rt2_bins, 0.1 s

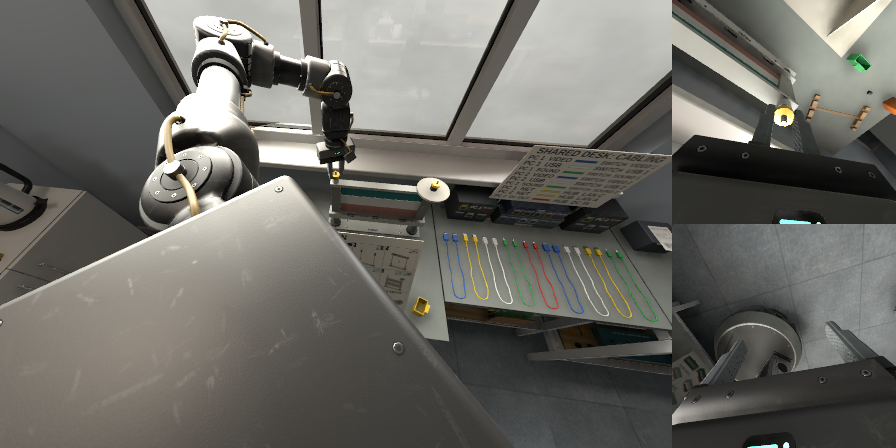R 59 -402 654, 0 0 -100, -71 -71 1, 110. L 417 522 1060, 0 0 -100, -94 33 0, 25. Base. Head 55 57. Camera 91 57 1607, 32 45 -83, 82 -58 0

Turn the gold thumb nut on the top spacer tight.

0 128 128 128 128 128 128 0 128 129 128 128 128 127 172 128 128 128 128 128
